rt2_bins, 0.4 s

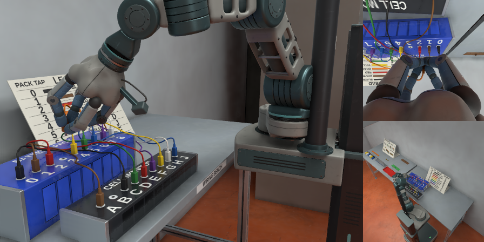R 366 583 209, 64 7 -77, 49 73 47, 5, tips 0 -7 156, 10 0 157, 0 17 154, -17 0 155. Base. Camera -119 1043 360, 45 -87 -23, -89 -46 -1

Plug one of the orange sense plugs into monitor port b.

0 69 113 95 128 127 122 255 128 128 128 128 128 128 128 128 128 128 128 128 128 128 128
